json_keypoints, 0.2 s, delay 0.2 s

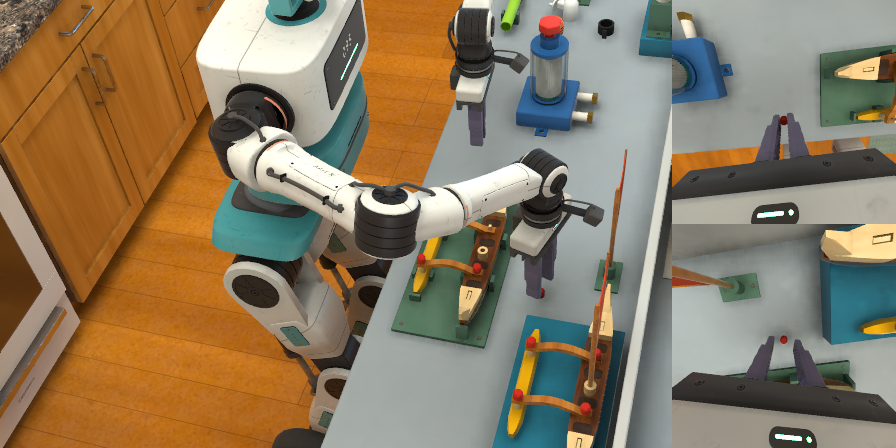R 501 -160 38, 0 0 -100, -31 -95 0, 36. L 331 146 77, 0 1 -100, 1 -100 -1, 13. Base. Camera 661 -1246 1368, -30 62 -72, 95 30 -14
{"right": {"points": [501.1, -159.6, 158.1, 509.9, -133.6, 38.0, 492.6, -186.8, 38.2]}, "left": {"points": [331.0, 145.5, 197.5, 330.9, 129.7, 77.4, 330.5, 162.5, 77.5]}, "base": [0.0, 0.0, 0.000]}

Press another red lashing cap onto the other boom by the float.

{"right": {"points": [501.1, -159.9, 158.0, 510.0, -133.8, 37.9, 492.7, -186.9, 38.1]}, "left": {"points": [316.6, 52.4, 214.3, 316.0, 42.5, 94.3, 316.1, 62.5, 94.3]}}
